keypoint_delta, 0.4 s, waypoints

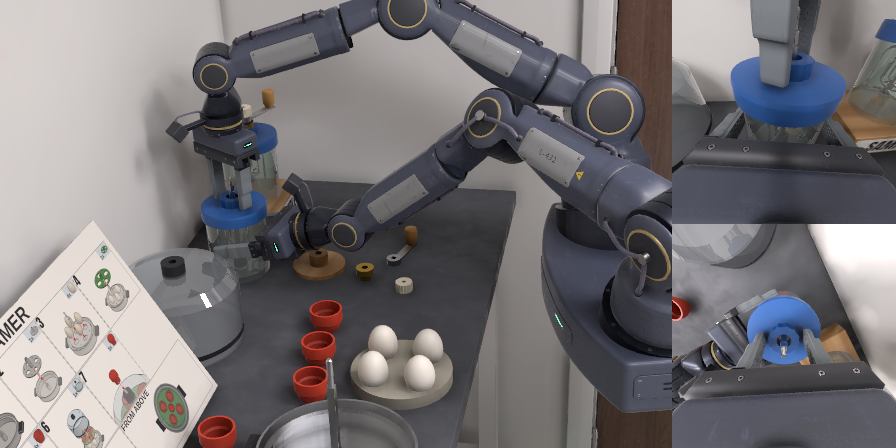R -226 810 1663, 1 100 0, -72 1 70, 55. L -225 887 1663, -89 25 38, 40 0 92, 99. Base. Camera 951, -3 47 88, 100 7 0

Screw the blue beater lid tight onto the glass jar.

R500502499522500545480501457 L500500501494499489504501507 B500500500
